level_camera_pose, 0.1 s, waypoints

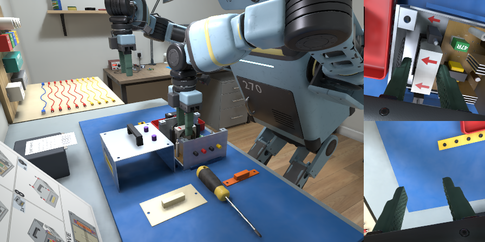R -194 164 811, 0 100 1, 49 0 -87, 50. L 6 297 620, 0 100 0, 48 0 -88, 36. Base. Camera 365, 0 40 92, 100 1 0
R452541453500600501549500413050 L501574405500600500548500412036 B500500500

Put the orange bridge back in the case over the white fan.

R452541453501600501549500413050 L501569405500600500548500413036 B500499500
